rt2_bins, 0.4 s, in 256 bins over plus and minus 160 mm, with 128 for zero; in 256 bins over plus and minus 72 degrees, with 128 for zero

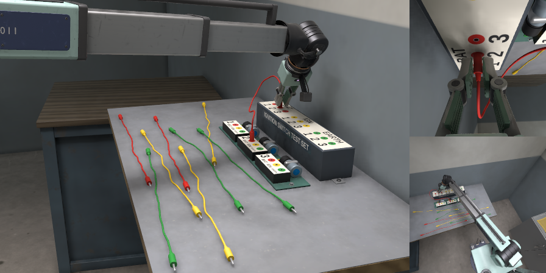R 900 376 105, -1 57 -82, -100 0 1, 12. Base. Camera 343 -805 478, 25 90 -35, 96 -27 0

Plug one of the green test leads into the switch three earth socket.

0 128 128 144 128 128 128 187 128 128 128
